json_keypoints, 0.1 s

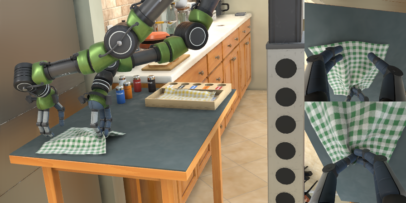R 475 276 38, 1 13 -99, -4 -99 -13, 0, tips 0 -5 143, 12 6 145, -12 7 145. L 661 277 48, -1 -13 -99, -4 -99 13, 60, tips 0 39 145, 12 -38 147, -12 -38 147. Base. Camera -188 1393 525, 37 -88 -29, -93 -36 -9
{"right": {"points": [474.7, 260.6, 156.6, 475.7, 285.9, 38.8, 475.0, 266.0, 36.3], "thumb": [0.0, -5.2, 142.6], "index": [11.5, 5.6, 144.9], "middle": [-11.5, 7.3, 144.7]}, "left": {"points": [661.4, 293.1, 166.7, 658.9, 237.5, 53.1, 662.5, 317.0, 42.4], "thumb": [0.0, 39.4, 145.3], "index": [11.5, -37.8, 146.7], "middle": [-11.5, -38.3, 146.9]}, "base": [0.0, 0.0, 0.000]}

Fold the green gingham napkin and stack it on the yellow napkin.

{"right": {"points": [474.5, 259.4, 158.4, 475.5, 285.5, 40.9, 474.8, 265.7, 38.2], "thumb": [0.0, 4.8, 137.6], "index": [11.5, -2.7, 141.8], "middle": [-11.5, -0.6, 141.5]}, "left": {"points": [661.2, 293.0, 166.8, 658.7, 237.3, 53.2, 662.4, 316.9, 42.6], "thumb": [0.0, 39.7, 145.4], "index": [11.5, -37.9, 146.7], "middle": [-11.5, -38.6, 146.9]}, "base": [0.0, -0.1, 0.000]}
